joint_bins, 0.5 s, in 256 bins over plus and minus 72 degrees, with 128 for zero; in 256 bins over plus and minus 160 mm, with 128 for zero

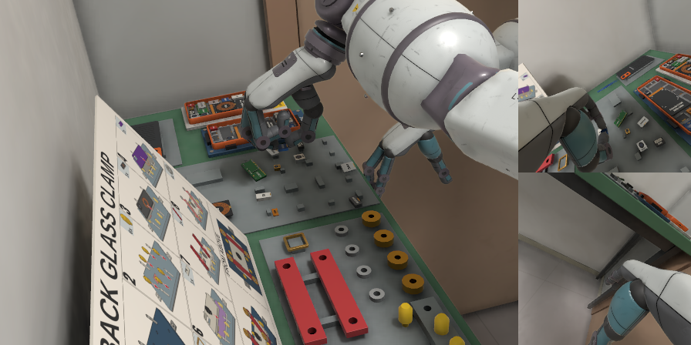R joints -16 13 -15 121 -6 -62 20, 352 -147 677, -9 -2 -100, 100 3 -9, 119, tips 21 -14 152, 30 130 154, 6 130 154. L joints 57 38 -71 118 20 -91 80, 599 67 915, 1 0 -100, -98 -18 -1, 1, tips 24 -42 133, 27 -73 136, 9 -55 83. Torso joints 553. Base. Camera 585 902 1407, 6 -84 -54, -99 1 -11

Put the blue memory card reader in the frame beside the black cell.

128 128 128 128 128 128 128 255 128 128 128 128 128 128 128 128 128 133 100 125 106 123 117 134 0 128 128 128 128 128 128 128 128 128 128 128 128 128
